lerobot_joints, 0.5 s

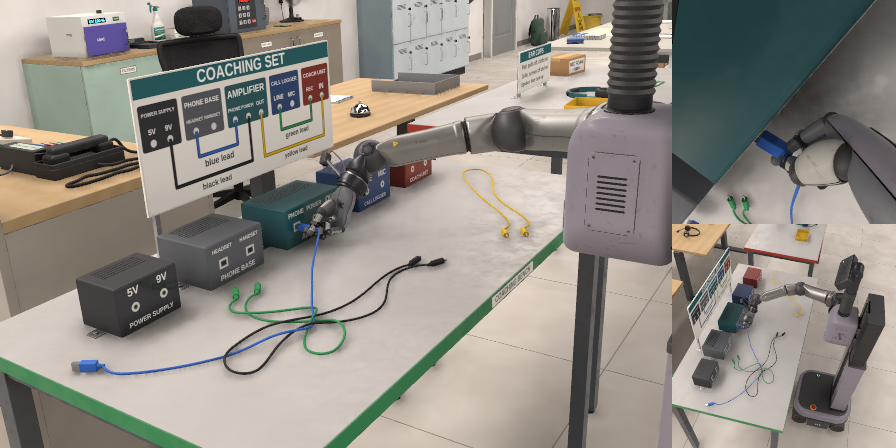R joints 82 28 86 59 131 50 -64, 639 17 48, 25 96 -9, -2 -9 -100, 0, tips 8 49 98, 14 45 102, 5 41 57, -8 36 47. Torso joints 675. Base. Camera -219 1107 546, 55 -76 -34, -82 -57 -6
{"j1.pos": 82.5, "j2.pos": 28.0, "j3.pos": 85.6, "j4.pos": 58.8, "j5.pos": 130.7, "j6.pos": 50.4, "j7.pos": -63.7, "grip.pos": 0, "thumb_x.pos": 7.6, "thumb_y.pos": 49.3, "thumb_z.pos": 98.0, "index_x.pos": 14.2, "index_y.pos": 44.9, "index_z.pos": 102.3, "middle_x.pos": 5.2, "middle_y.pos": 40.6, "middle_z.pos": 56.5, "ring_x.pos": -8.5, "ring_y.pos": 35.5, "ring_z.pos": 47.3, "t1.pos": 675.4, "forward.pos": 0.0, "left.pos": 0.0, "turn_left.pos": 0.0}

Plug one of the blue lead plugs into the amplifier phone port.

{"j1.pos": 82.4, "j2.pos": 26.4, "j3.pos": 86.5, "j4.pos": 54.6, "j5.pos": 131.1, "j6.pos": 51.1, "j7.pos": -65.7, "grip.pos": 0, "thumb_x.pos": 21.7, "thumb_y.pos": 81.9, "thumb_z.pos": 65.3, "index_x.pos": 25.1, "index_y.pos": 4.0, "index_z.pos": 64.5, "middle_x.pos": 5.5, "middle_y.pos": 38.8, "middle_z.pos": 55.5, "ring_x.pos": -8.4, "ring_y.pos": 35.1, "ring_z.pos": 47.4, "t1.pos": 675.6, "forward.pos": 0.2, "left.pos": 0.2, "turn_left.pos": 0.0}
